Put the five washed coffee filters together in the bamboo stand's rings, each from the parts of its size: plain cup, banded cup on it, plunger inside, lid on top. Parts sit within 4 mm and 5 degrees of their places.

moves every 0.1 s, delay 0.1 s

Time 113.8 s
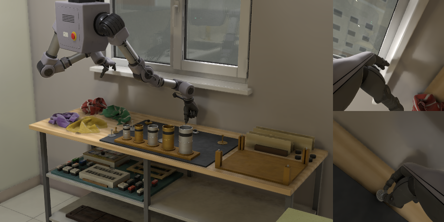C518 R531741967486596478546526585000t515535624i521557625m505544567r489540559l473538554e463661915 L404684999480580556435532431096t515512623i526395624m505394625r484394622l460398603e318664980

R475480481503492500500t501507498i499493497m500500499
R468484476503491500500t501509498i499492497m500501498r500501499l500501499
R465488472503490500500t502510497i499491497r500501498l500501499
R463490471503490501500t503511497i499490497m500501498l500501498
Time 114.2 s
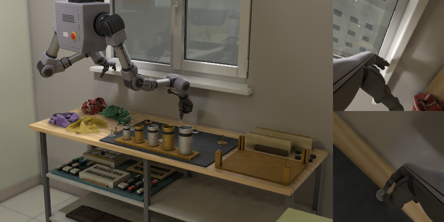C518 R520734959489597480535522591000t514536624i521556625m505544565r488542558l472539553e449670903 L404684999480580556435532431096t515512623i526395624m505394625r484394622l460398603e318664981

R464491472503490501500i499489496
R464492472503490500500m500500499r500500499
R464492472503490500500m500500499
R463492471503489500500
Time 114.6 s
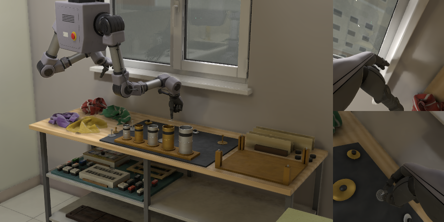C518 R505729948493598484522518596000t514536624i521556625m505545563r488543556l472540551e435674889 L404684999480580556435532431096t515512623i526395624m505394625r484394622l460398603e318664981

R464492472503489500500
R464492472503490501500
R463492472503490501500
R464492473503490500500
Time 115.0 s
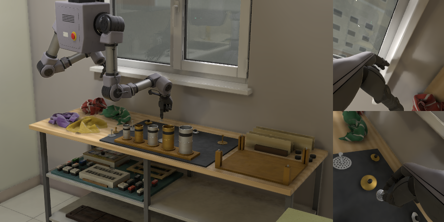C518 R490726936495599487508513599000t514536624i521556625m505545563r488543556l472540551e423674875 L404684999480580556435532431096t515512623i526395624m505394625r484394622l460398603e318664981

R464492472503490500500
R465492472503490500500
R465492472503490500500
R464492473504490501500
